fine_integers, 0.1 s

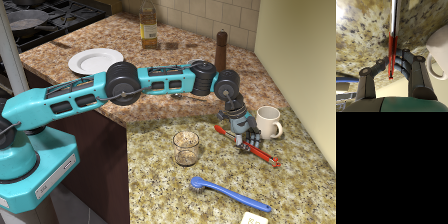R 685 359 34, 39 3 -92, 26 95 14, 7, tips 0 -12 120, 19 11 122, 0 10 122, -19 9 122. Camera 852 -510 808, -37 71 -60, 89 45 -3
68473,35924,3402,4065,27217,1252,685,0,-1160,11976,1935,1077,12164,0,1006,12189,-1934,911,12197

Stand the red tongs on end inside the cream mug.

67663,35495,6904,4071,27154,1340,0,0,249,11346,1935,300,11858,0,235,11886,-1935,51,11808
